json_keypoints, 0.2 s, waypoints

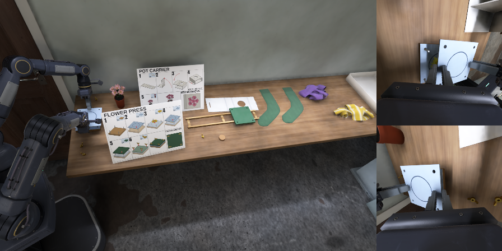R 459 213 93, 19 44 -88, -37 -80 -48, 13. L 519 336 91, -20 -45 -87, -36 -79 49, 12. Base. Camera 384 -701 1172, 41 45 -79, 81 -58 9
{"right": {"points": [435.9, 159.9, 198.0, 465.0, 226.1, 100.9, 452.9, 199.8, 84.9]}, "left": {"points": [542.9, 390.0, 195.9, 513.0, 323.1, 99.5, 524.7, 348.7, 83.5]}, "base": [0.0, 0.0, 0.000]}

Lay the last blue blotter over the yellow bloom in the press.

{"right": {"points": [444.6, 180.9, 189.3, 476.9, 245.4, 92.2, 464.9, 222.0, 77.3]}, "left": {"points": [562.1, 402.6, 185.4, 530.2, 337.7, 88.5, 541.9, 361.0, 73.7]}, "base": [0.2, 0.2, 0.000]}
